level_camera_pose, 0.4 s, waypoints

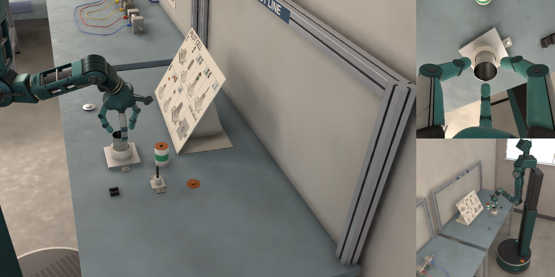R -237 779 1132, 0 100 0, -67 0 -75, 56, tips 0 -36 152, 32 18 153, -32 18 153. Base. Camera 887, 2 58 82, 100 -4 0
R441695533500600500433500425056t500500500i500500500m500500500 B500500500

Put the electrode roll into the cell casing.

R463693529500600500433500425057t500501500m501500500
